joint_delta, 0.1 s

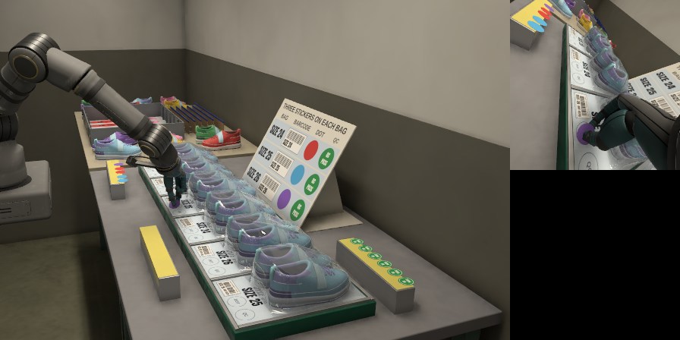R joints 57 44 32 98 23 39 -99, 484 -139 18, -1 -1 -100, 68 73 -1, 1, tips 12 29 104, 13 49 105, 5 36 63. Torso joints 538. Base. Camera 221 -1393 505, 35 89 -30, 93 -36 1

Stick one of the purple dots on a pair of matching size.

R555526538509532497438499t501506498i501495498m500500499 B500500500
